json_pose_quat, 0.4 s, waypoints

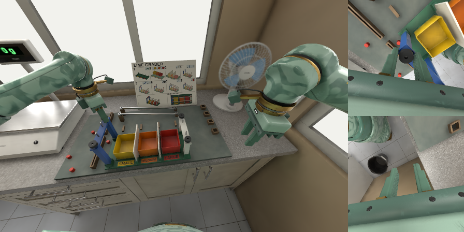R 354 -219 232, 0 0 -100, 100 -8 0, 31. L 464 316 188, 0 -1 -100, -70 -71 1, 31. Base. Camera 127 3 533, 72 3 -69, 4 -100 0
{"right": {"position": [0.354, -0.219, 0.232], "rotation": [0.001, 0.736, 0.677, 0.002], "gripper": 0.031}, "left": {"position": [0.464, 0.316, 0.188], "rotation": [0.005, 0.926, -0.378, 0.000], "gripper": 0.031}, "base": [0.000, 0.000, 0.000]}

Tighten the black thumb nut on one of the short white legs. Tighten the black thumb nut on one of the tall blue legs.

{"right": {"position": [0.360, -0.192, 0.224], "rotation": [0.002, 0.425, 0.905, 0.000]}, "left": {"position": [0.464, 0.316, 0.187], "rotation": [0.006, 0.998, 0.055, -0.001]}}
